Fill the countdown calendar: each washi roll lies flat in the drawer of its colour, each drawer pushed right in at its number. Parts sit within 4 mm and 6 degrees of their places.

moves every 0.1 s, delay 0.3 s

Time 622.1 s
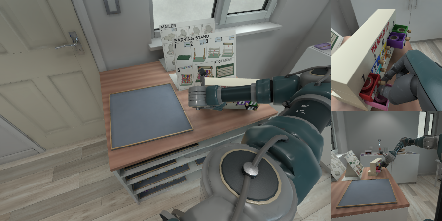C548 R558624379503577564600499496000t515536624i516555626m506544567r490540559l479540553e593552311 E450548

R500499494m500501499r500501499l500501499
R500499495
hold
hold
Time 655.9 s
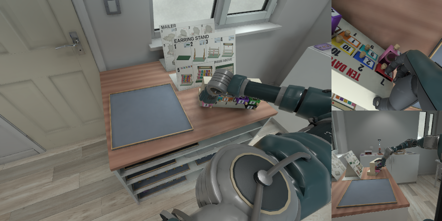C548 R555616389506531595498595469037t517511624i516582625m507544574r490540566l478539559e603558295 E450548

R501503501504501500500i500501500
R501504502506500499500t502507500
R501504502506500499500
R500504502506500499500t501507500i500501500
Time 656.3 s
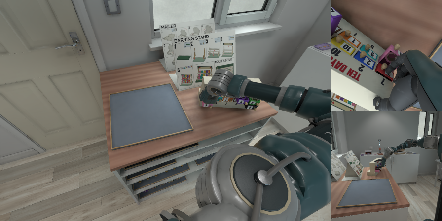C548 R555616389506530595498595470037t516511624i515582625m507544574r490540566l478539559e603558295 E450548

R500504503507500500500t501507500
R500503503506500500500
Ri500502501
hold
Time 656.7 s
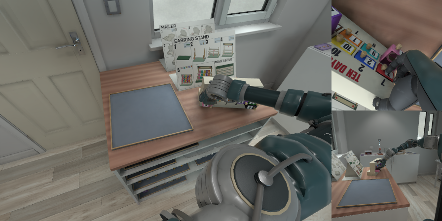C548 R555617390506522597499598478038t517510624i515582625m507544574r490540566l478539559e604559294 E450548

Rt501507500
R500502502
R500501502500501500500
R500500501497501500500i500502500
R500500500495500500500
R500499498494500500500
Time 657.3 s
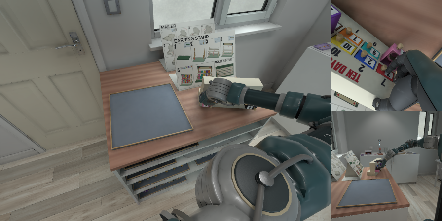C548 R555617390506519598499598481039t516509625i515583626m507544574r490540566l478539559e604560293 E450548

R500496498494500500500i500500499
R499492499493500500500i500499500
R499489495494500500500t501505500
R498488489
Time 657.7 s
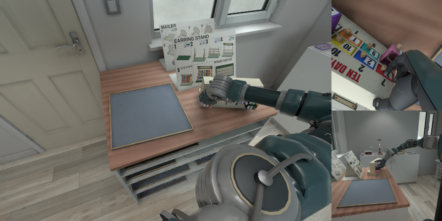C548 R555616389506524597499597476040t516510625i515585626m507544574r490540566l478539559e604558294 E450548

R499487485498499500500t499496500
R500487486497496499500t498494500
R502488489494492497500t498498500i500501500
R503491493492489496500t499505500i500496500e503496493
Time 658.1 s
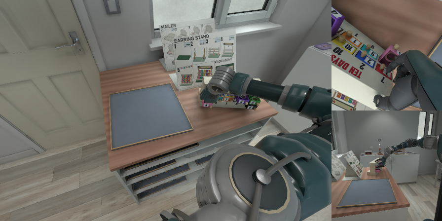C548 R555613387506532595499595468034t517515625i515584626m507544574r490540566l478539559e604557292 E450548

R505493496490487496500t500501500i500499500e502496496
R505495497489486495500t500502500i500498500e501495500
R505497496489486494500t500497500
R504500496490487494500
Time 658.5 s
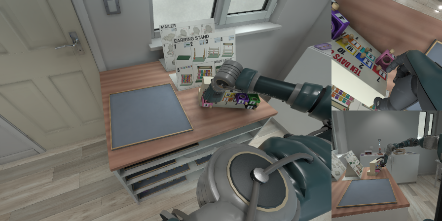C548 R556609382498539592505592461036t515513625i515584626m507544574r490540566l478539559e606555289 E450548

R504502497491487493500
R504505498491486492500
R503506498491486492500
R503507498491487491500
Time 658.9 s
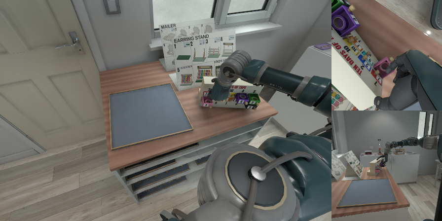C548 R558608380484553583521584450036t515512625i515582626m507544574r490540566l478539559e606552289 E450548

R502506499492487490500
R502507499492487490500
R501507499493487490500e494498513
R501507499494487489500e494500513
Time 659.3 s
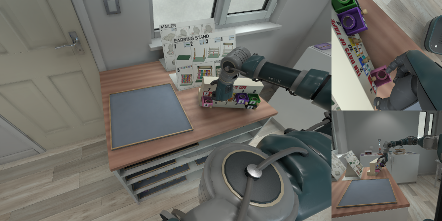C548 R559611379475566571541573446036t515512625i515582626m507544574r490540566l478539559e604549292 E450548

R501508499494487489500
R501508499495487488500
R500508498495488488500
R500508498496488488500
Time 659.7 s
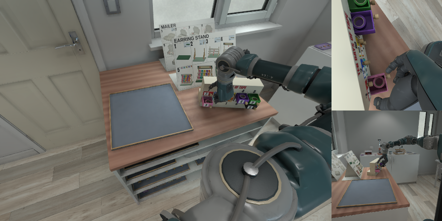C548 R560615379473577558561560449036t515512625i515582626m507544574r490540566l478539559e602548297 E450548

R500508499497487487500
R500508499498487487500
R499509499498488487500
R500509498499488487500
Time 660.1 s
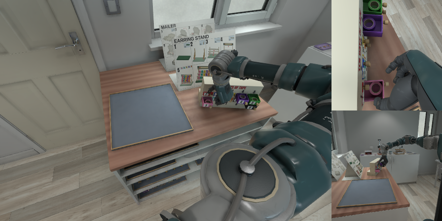C548 R561619378477585548579545458036t515512625i515582626m507544574r490540566l478539559e599547302 E450548

R500508498500489488500
R500506498500492491500
R499504498500495495500
hold
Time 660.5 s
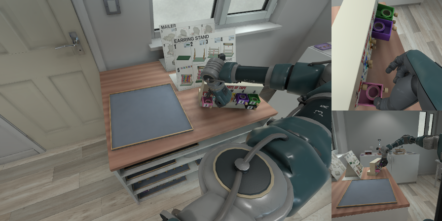C548 R561623377486590542592527473036t515512625i515582626m507544574r490540566l478539559e596546307 E450548

hold
hold
R503504503
R506508506
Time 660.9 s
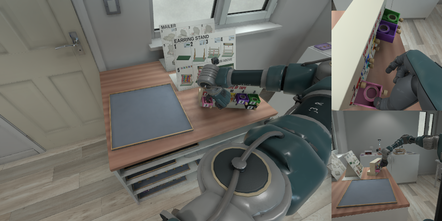C548 R561625377490591541596519481036t515512625i515582626m507544574r490540566l478539559e595546308 E450548

R506511506e498504503
R505511504e498504503
R504511503e497505505
R504510503
